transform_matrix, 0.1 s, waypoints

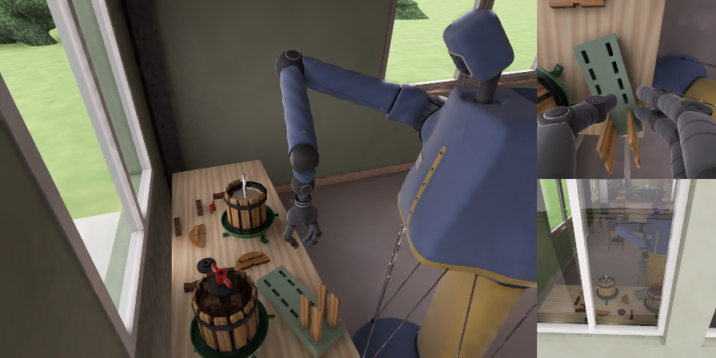R 523 44 281, -1 0 -100, -90 -44 1, 25, tips 0 -24 176, 15 23 178, -15 23 178. Base. Camera 471 882 1095, 17 -83 -54, -98 -18 -4
matrix: 0.440 -0.898 -0.008 0.523 -0.898 -0.440 -0.001 0.044 -0.003 0.007 -1.000 0.281; gripper: 0.025; thumb: 0.000 -0.024 0.176; index: 0.015 0.023 0.178; middle: -0.015 0.023 0.178
base: 0.000 0.000 0.000

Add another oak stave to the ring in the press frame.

matrix: 0.610 -0.793 -0.007 0.467 -0.793 -0.610 -0.007 0.126 0.001 0.010 -1.000 0.267
